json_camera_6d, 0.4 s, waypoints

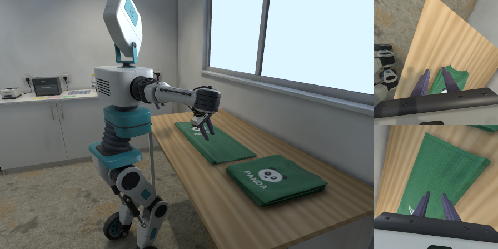R 129 62 1207, 34 73 59, -65 64 -41, 40. L -197 -137 1592, 31 84 43, 57 -53 63, 40. Base. Camera 1338, 0 -94 -34
{"right": {"position": [0.129, 0.062, 1.207], "rotation": [0.675, 0.245, -0.696, -0.654, 0.636, -0.409], "gripper": 0.040}, "left": {"position": [-0.197, -0.137, 1.592], "rotation": [-0.760, -0.049, 0.648, 0.568, -0.534, 0.626], "gripper": 0.040}, "base": [0.000, 0.000, 0.000]}

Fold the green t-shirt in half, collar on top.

{"right": {"position": [0.150, 0.050, 1.254], "rotation": [0.838, 0.136, -0.529, -0.490, 0.614, -0.619], "gripper": 0.045}, "left": {"position": [-0.154, -0.107, 1.550], "rotation": [-0.866, -0.008, 0.499, 0.434, -0.508, 0.744], "gripper": 0.043}, "base": [0.000, 0.000, 0.000]}
